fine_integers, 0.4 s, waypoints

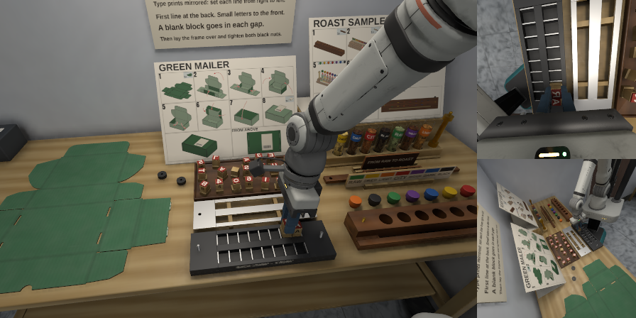R 428 -41 51, -3 14 -99, 83 -54 -10, 18. Base. Camera 226 261 521, 60 -49 -63, -64 -77 -1
42761,-4117,5136,-26430,-14234,-595,1784,0,0,0

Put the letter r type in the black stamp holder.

42735,-3835,4336,-27382,-14745,-313,0,-18,0,0
